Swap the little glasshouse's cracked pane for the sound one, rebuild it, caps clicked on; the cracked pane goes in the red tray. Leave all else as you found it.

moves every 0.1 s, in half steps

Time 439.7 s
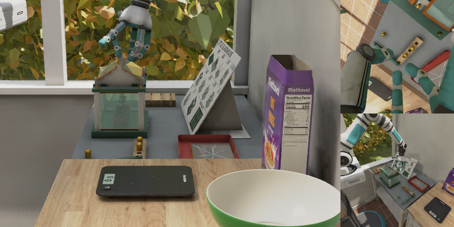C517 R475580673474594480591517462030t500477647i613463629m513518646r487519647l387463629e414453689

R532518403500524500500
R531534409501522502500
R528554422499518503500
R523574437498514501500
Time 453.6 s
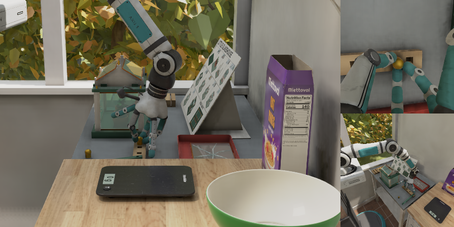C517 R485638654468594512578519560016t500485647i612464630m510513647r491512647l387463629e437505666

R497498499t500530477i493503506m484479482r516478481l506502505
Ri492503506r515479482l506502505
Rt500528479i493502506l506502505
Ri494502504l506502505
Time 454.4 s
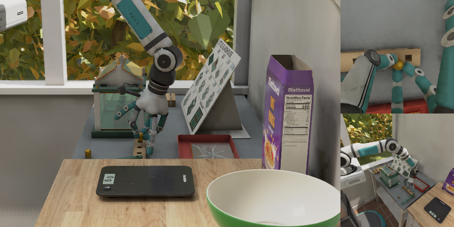C517 R485634654468594512578519560013t500487645i597469642m509513646r492512646l402468641e437502666

R502426511500518500500
R500418519500526500500
R496418524500532500500i498500501l503501501
R495418526500534500500
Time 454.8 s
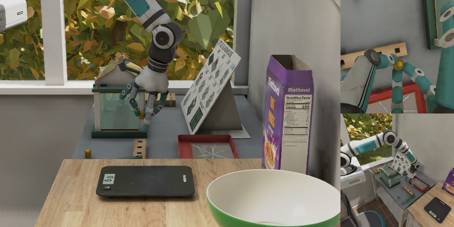C517 R486617658471594518588518544013t500487645i593470644m509513646r492512646l407470644e433487668

R493418527501534502500m485478482l503501501
R493422527503534501500
R494428532503534501500
R491442543501534502500
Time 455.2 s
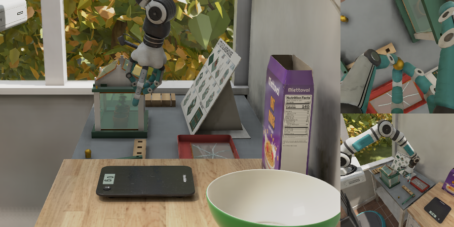C517 R485600665477594525596518519013t500487645i592470644m509513646r492512646l410471645e427472670

R492460556500534500500
R492480571500532500500
R491492578500532500500
R494498571502528499500
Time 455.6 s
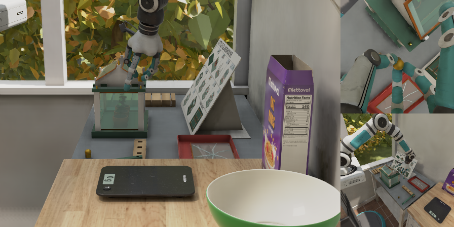C517 R484595680484594529598518494013t500487645i592470644m509513646r492512646l410471645e423464677

R496500554502522499500
R495508531503514501500
R497514514503506501500
R499510503500502500500
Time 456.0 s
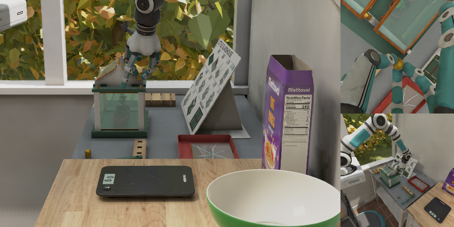C517 R483597689487594532597519483013t500487645i592470644m509513646r492512646l410471645e423463680

hold
R496498498
hold
hold
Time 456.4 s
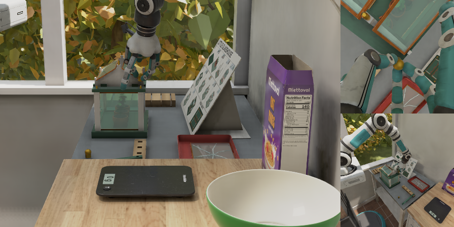C517 R483598689488594532597519482013t500487645i592470644m509513646r492512646l410471645e423463680

hold
R499506498
R497514499t501527480
R497516499
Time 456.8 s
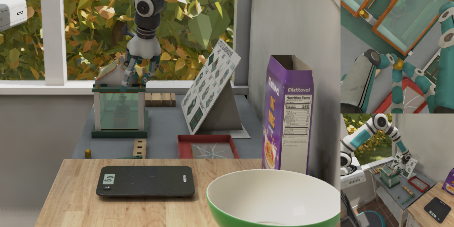C517 R483600689487594532597519483013t500487645i592470644m509513646r492512646l410471645e424465680

R499512498
R497508499
R497506499
R497504499
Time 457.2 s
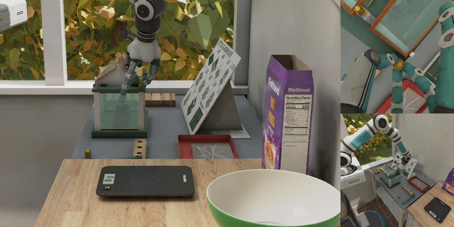C517 R483602689488594532597519483013t500487645i592470644m509513646r492512646l410471645e425466680

R499502498
hold
R497500499
hold
Rt501527480m484478481r515479483
hold
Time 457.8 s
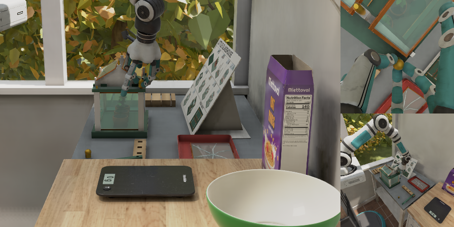C517 R484603689488594532597519482013t500487645i592470644m509513646r492512646l410471645e425467680

R497502499
R497508499
R497510499
R499508498
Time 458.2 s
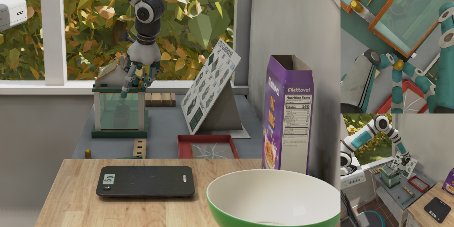C517 R484604689488594532597519483013t500487646i592470644m509513645r492511646l410471645e426467680

hold
hold
R497502499
R496498500
R496494500
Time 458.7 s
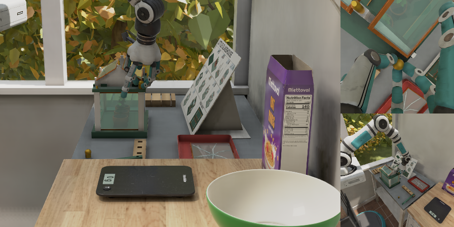C517 R484604689488594532597519482013t500487646i592470644m509513645r492511646l410471645e426467679

R497492499
hold
hold
hold
R496500498t501521486m488483487r511484488
